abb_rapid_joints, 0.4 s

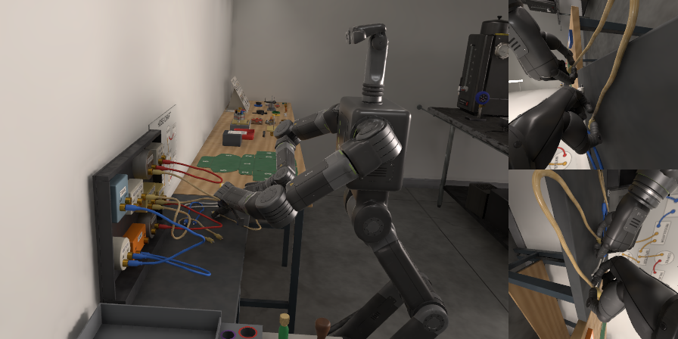R joints 60 44 -109 124 0 -103 62, 368 -249 844, 18 -69 -70, 97 26 -1, 0, tips 17 37 106, 20 55 108, 6 45 62, -10 43 56, -22 42 51. L joints 53 4 -80 64 92 -31 -108, 483 -181 821, 58 -43 -69, 59 81 0, 9, tips 17 -30 106, 18 -64 107, 6 -44 74, -10 -40 66, -22 -39 60. Torso joints 347. Base. Camera 317 1442 1513, 2 -96 -29, -100 -4 4
T_ROB_R: MoveAbsJ [59.9,43.6,-108.6,123.9,0.0,-102.9,61.7], vmax, fine, tool0;
T_ROB_R: g_MoveTo 0.0;
T_ROB_R: Set_thumb [16.9,37.2,106.0];
T_ROB_R: Set_index [19.7,55.3,108.1];
T_ROB_R: Set_middle [6.2,45.1,62.3];
T_ROB_R: Set_ring [-10.1,42.7,55.6];
T_ROB_R: Set_little [-21.8,41.6,50.8];
T_ROB_L: MoveAbsJ [53.3,4.3,-79.7,63.9,92.2,-31.3,-107.6], vmax, fine, tool0;
T_ROB_L: g_MoveTo 9.2;
T_ROB_L: Set_thumb [16.6,-29.8,106.0];
T_ROB_L: Set_index [17.7,-64.1,107.2];
T_ROB_L: Set_middle [5.9,-43.8,73.9];
T_ROB_L: Set_ring [-9.9,-40.1,65.9];
T_ROB_L: Set_little [-21.6,-39.1,59.7];
Set_torso [347.5];
Set_base [0.0,0.0,0.0];

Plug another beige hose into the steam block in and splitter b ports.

T_ROB_R: MoveAbsJ [60.0,43.6,-108.6,123.9,0.0,-102.9,61.6], vmax, fine, tool0;
T_ROB_R: Set_thumb [18.4,43.8,103.3];
T_ROB_R: Set_index [20.1,48.5,104.1];
T_ROB_R: Set_ring [-10.2,42.8,55.5];
T_ROB_R: Set_little [-21.2,41.3,51.1];
T_ROB_L: MoveAbsJ [53.0,4.1,-79.7,63.2,92.4,-31.5,-108.4], vmax, fine, tool0;
T_ROB_L: g_MoveTo 1.6;
T_ROB_L: Set_thumb [17.7,-34.7,107.0];
T_ROB_L: Set_index [17.9,-57.9,107.6];
T_ROB_L: Set_middle [5.8,-44.0,74.2];
T_ROB_L: Set_little [-21.4,-39.1,59.8];
Set_base [0.0,-0.1,0.0];
